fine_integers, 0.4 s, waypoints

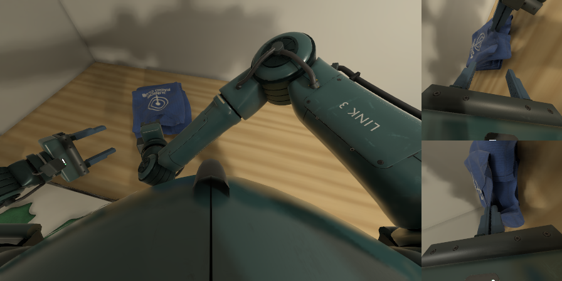R 432 176 96, 89 30 -33, -33 -7 -94, 2. L 371 304 105, 77 -54 -33, -46 -11 -88, 62. Base. Head 0 54. Camera 102 0 480, 58 0 -81, 0 -100 0
43236,17587,9587,-15967,11941,-8031,205,37066,30407,10459,-14272,18317,-15669,6196,0,0,0,9,9498

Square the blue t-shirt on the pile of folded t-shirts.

43220,17581,9600,-15952,11960,-8021,4,36474,30117,9559,-13833,18461,-15596,5896,23,9,5,8,9496
